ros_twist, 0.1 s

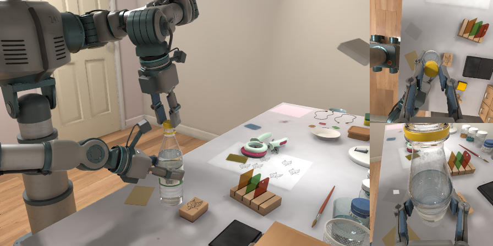R 503 101 95, 32 85 -42, 94 -35 1, 61. L 501 94 234, -2 27 -96, 100 7 0, 30. Camera 956 -405 467, -59 73 -34, 78 63 -1

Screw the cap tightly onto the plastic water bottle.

right_twist: {linear: {x: 0.000, y: 0.000, z: 0.000}, angular: {x: 0.00, y: 0.00, z: 0.00}}
right_gripper: {position: 0.059}
left_twist: {linear: {x: -0.001, y: 0.001, z: -0.031}, angular: {x: 0.00, y: 0.00, z: 0.00}}
left_gripper: {position: 0.000}
